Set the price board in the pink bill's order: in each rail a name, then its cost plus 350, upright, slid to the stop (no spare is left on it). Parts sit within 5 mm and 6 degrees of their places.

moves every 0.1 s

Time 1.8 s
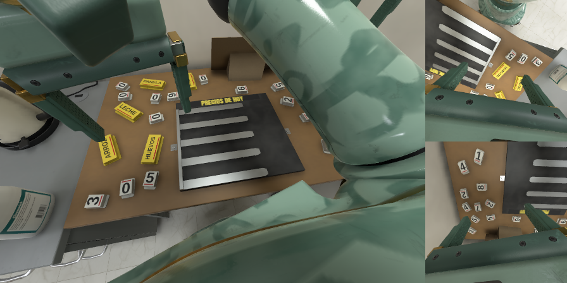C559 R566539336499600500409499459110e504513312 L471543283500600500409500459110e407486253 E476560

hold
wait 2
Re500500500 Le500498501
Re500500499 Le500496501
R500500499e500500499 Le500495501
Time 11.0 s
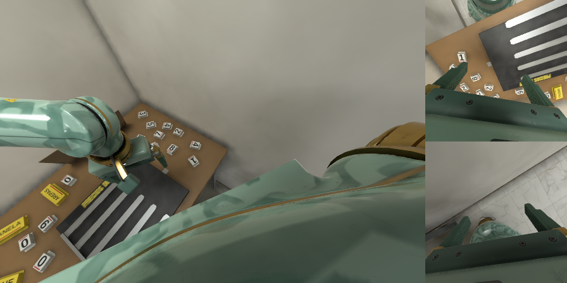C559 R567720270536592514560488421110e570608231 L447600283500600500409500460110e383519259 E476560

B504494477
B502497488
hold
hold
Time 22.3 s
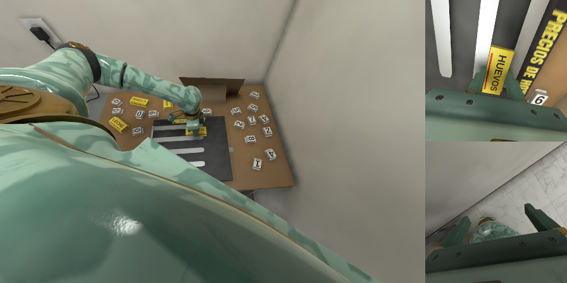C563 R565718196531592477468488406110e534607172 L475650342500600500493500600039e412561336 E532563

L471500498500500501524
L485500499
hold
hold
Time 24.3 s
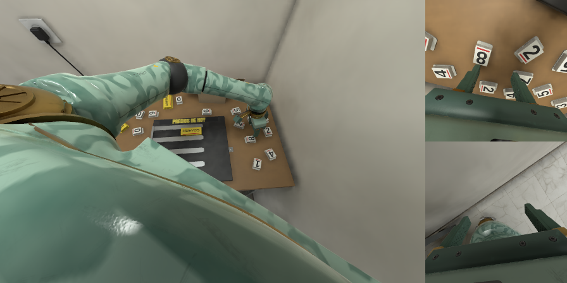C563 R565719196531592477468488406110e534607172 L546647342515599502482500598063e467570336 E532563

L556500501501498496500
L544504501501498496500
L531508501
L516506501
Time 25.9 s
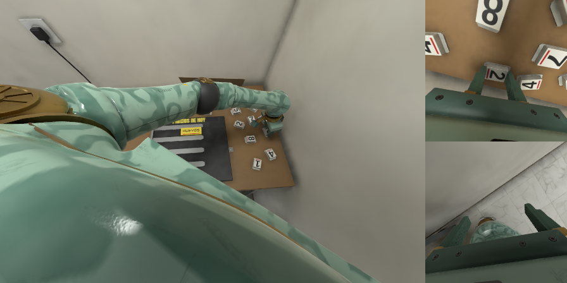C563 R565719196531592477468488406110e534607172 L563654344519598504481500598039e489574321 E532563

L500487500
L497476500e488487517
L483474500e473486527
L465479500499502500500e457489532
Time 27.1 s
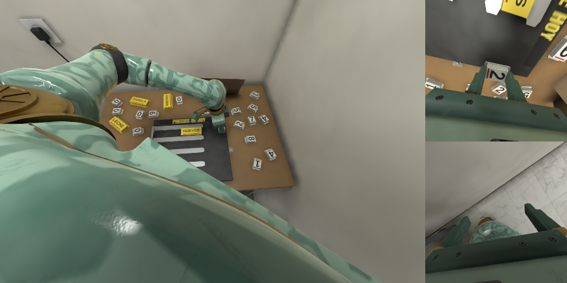C563 R565719196531592477468488406110e534607172 L502643344520598503491499600039e428564340 E532563

L451508499499502500500
L464515499499502500500
L481511500
L493504500
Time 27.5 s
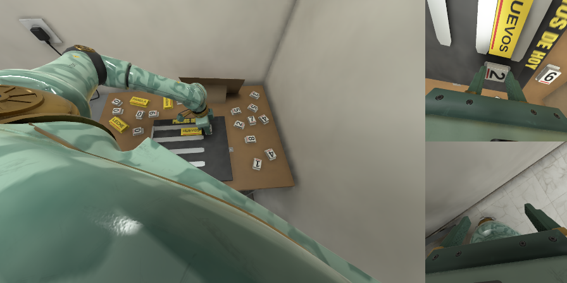C563 R565719196531592477468488406110e534607172 L490648343520598501493500600039e415563336 E532563

hold
hold
L499505499
L499510498
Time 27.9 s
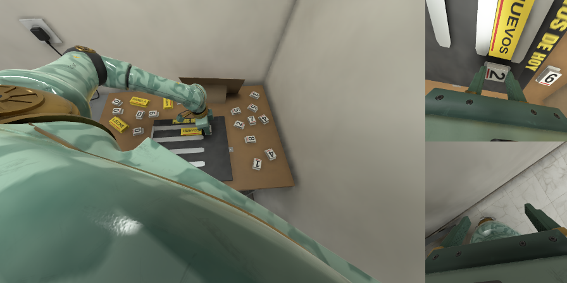C563 R565719196531592477468488406110e534607172 L489649343520598501493500600039e415563336 E532563

L498509498
L496505500
L491502500
L485500499
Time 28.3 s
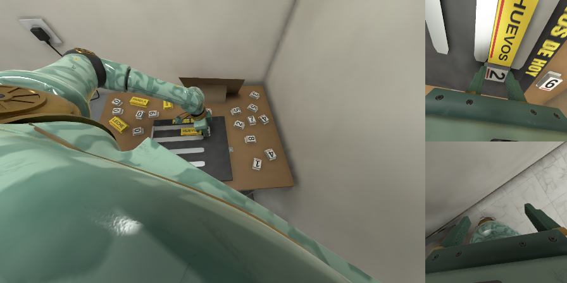C563 R565719196531592477468488406110e534607172 L487651343520598502493500600039e414564335 E532563

L478500498
L475500498
L475500498
L481500498500500501524
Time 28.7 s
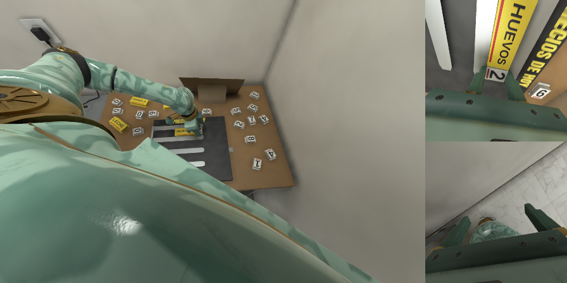C563 R565719196531592477468488406110e534607172 L477651342520598502493500600039e406561332 E532563

L489500499500500500500
hold
hold
L500498500
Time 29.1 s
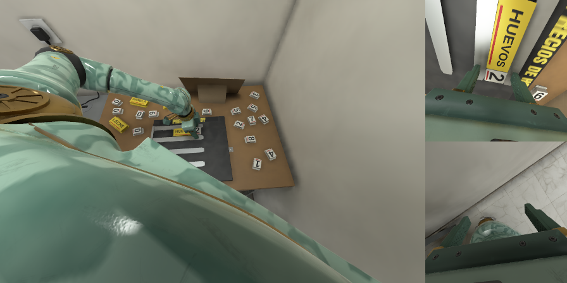C563 R565719196531592477468488406110e534607172 L475651342520598502493500600063e404560331 E532563

L500490500
L503483501500498500500
L517488503500491502500
L532498507499482504500
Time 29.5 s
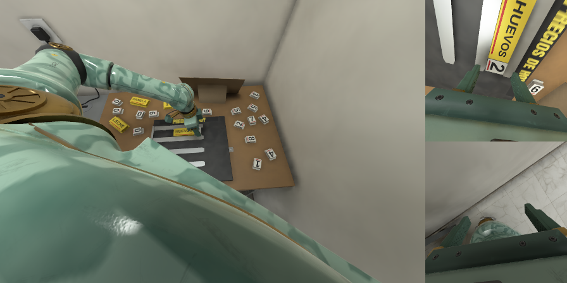C563 R565719196532592477468488406110e534607172 L480646343518598503484500599063e405559332 E532563

L549503511498473505500e551515520
L559501513498467506500e565514521
L566499514498463506500
L568499514497461506500
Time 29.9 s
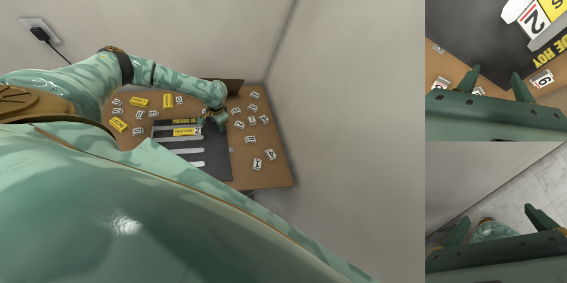C563 R565719196531592477468488406110e534607172 L505647349507600505439500579063e430566340 E532563

L564499514496463505500
L558499513496467504500
L545503509497474503500
L532507506498481501500
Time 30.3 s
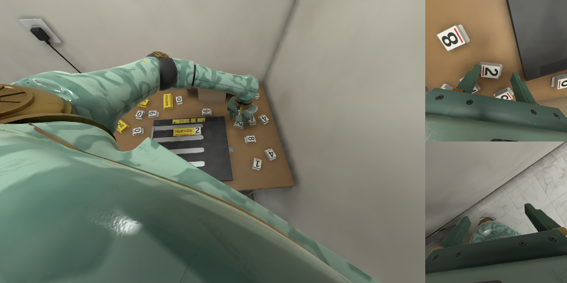C563 R565719196531592477468488406110e534607172 L527648353499600501411499546063e459568338 E532563

L516507504499490500500
hold
hold
hold
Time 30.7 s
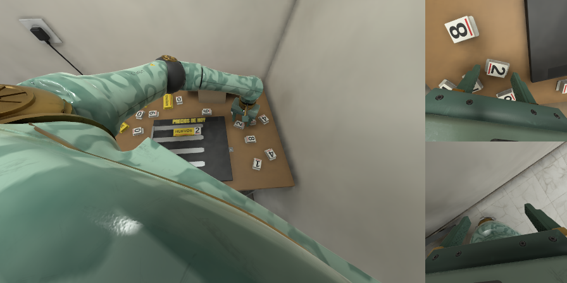C563 R565719196531592477468488406110e534607172 L530650354499600500409500541063e465569336 E532563

hold
hold
L499507500500499500500
L498513500
L498512500
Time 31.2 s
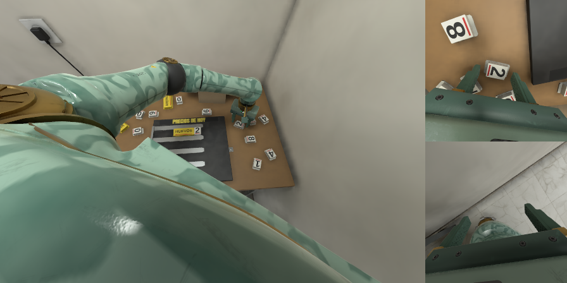C563 R565719196531592477468488406110e534607172 L529652354499600500408499540063e466571336 E532563

L499506500500500499460
L500502500500500499460
L500500500500500500460
L500499500500500500490
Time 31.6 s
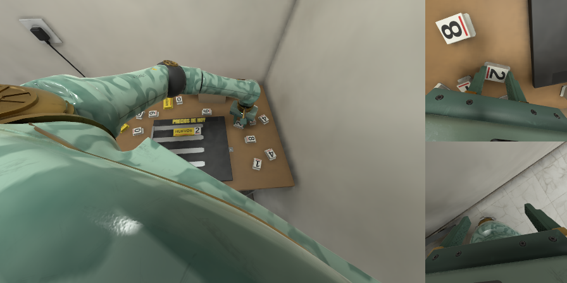C563 R565719196531592477468488406110e534607172 L529654354500600500408500540039e466572335 E532563

L500497500500500500490
L500487500500500500490
L498477499500502500500
L485475496500511500500
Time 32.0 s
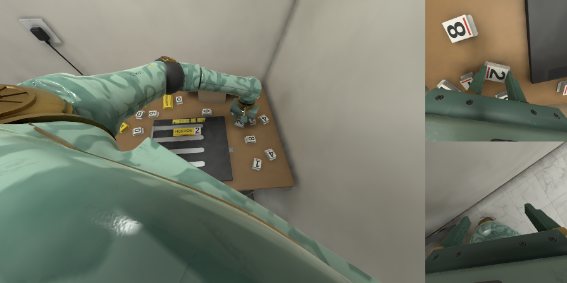C563 R565719196531592477468488406110e534607172 L529649354500600500409500541039e463569337 E532563

L470480492500523500500
L453488488500536501500e451489511
L441496485499545501500e443492507
L436500483499549501500
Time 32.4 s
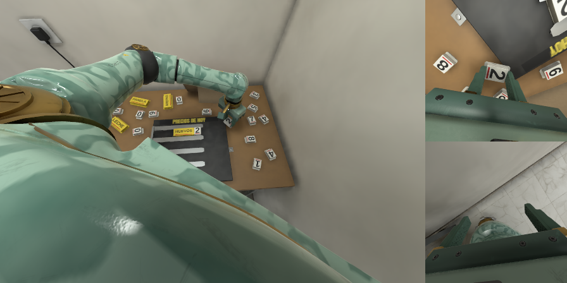C563 R565719196531592477468488406110e534607172 L511643350501600501438500578039e444565341 E532563

L437503483499549501500
L450508486499539501500
L467514490499526501500
L484511495500513501500
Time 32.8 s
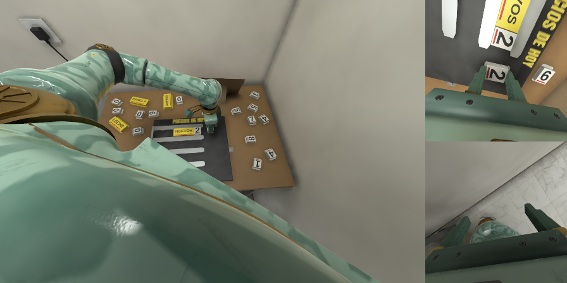C563 R565719196531592477468488406110e534607172 L491646344500600500489500599039e425564339 E532563

L494505498
hold
hold
L500504499
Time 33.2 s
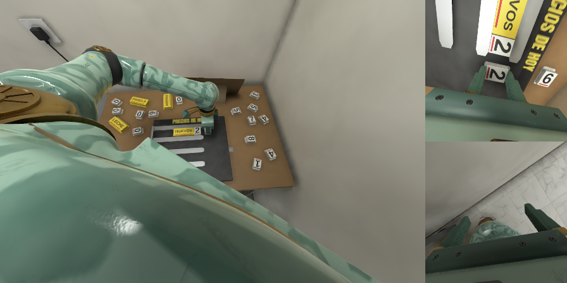C563 R565719196531592477468488406110e534607172 L489647343500600500493500600039e424565338 E532563

L501509498
L499509498
L496505499
L491501499
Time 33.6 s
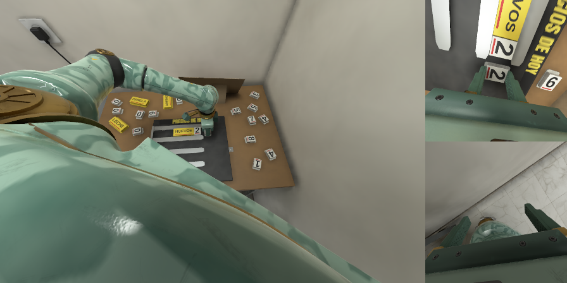C563 R565719196531592477468488406110e534607172 L488651343500600500493500600039e424566338 E532563

L485500499
L478500498
L475500498499500500500
L476499499
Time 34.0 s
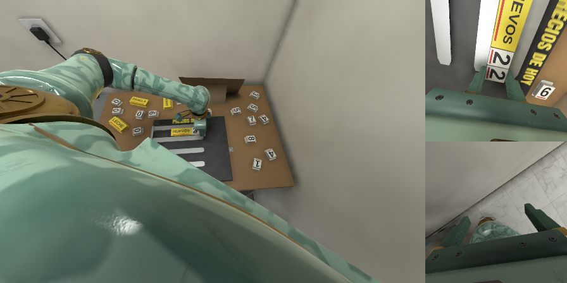C563 R565719196531592477468488406110e534607172 L482651342500600500493500600039e416564336 E532563

L482499498500500500524
L490499499
hold
hold
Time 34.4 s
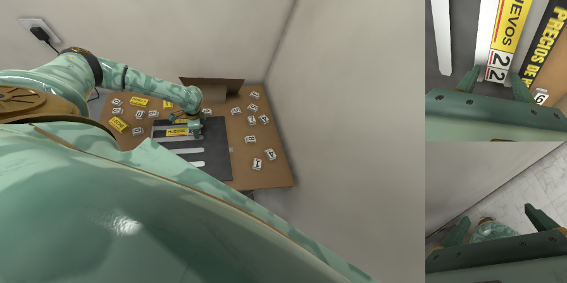C563 R565719196531592477468488406110e534607172 L476650342500600500493500600063e412563335 E532563

L500498500
L500490500
L497483498
L486489490500501500500
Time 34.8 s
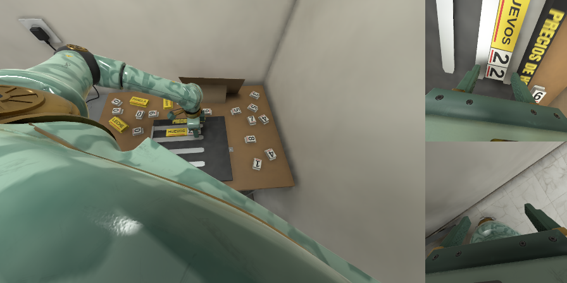C563 R565719196531592477468488406110e534607172 L475647342500600500493500600063e411561334 E532563

L473499480500502500500
L459503469500503500500
L449502462500504500500
L443500458499505500500
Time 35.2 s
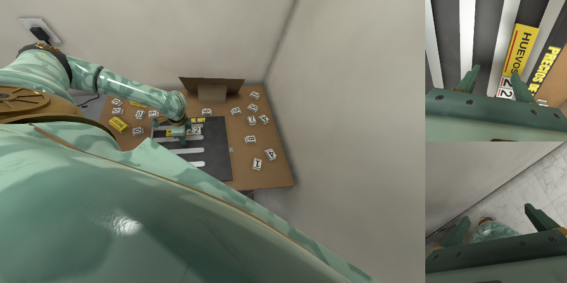C563 R565719196531592477468488406110e534607172 L459647330500600501497499600063e397557327 E532563

L441500456499505500500
L440500454499505500500
L440500454500505500500
L440499455500505500500
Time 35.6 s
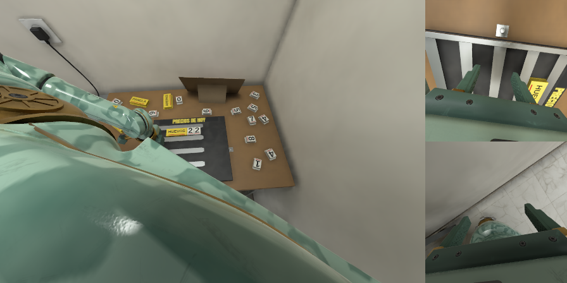C563 R565719196531592477468488406110e534607172 L438647313500600500503500600063e381544313 E532563

L440499455499505500500
L444500458499505500500e485468473
L451501463500505500500e489476477
L462504471500504500500
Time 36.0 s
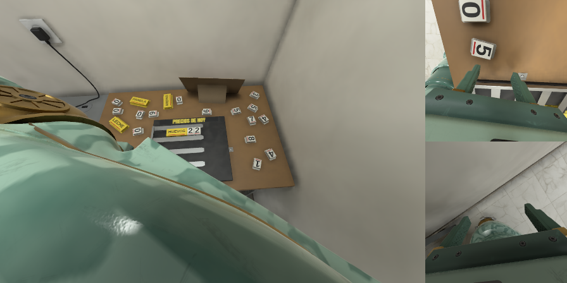C563 R565719196532592477468488406110e534607172 L411647294500600500511500599063e374531302 E532563

L472508479
L485507489499501500500
hold
hold
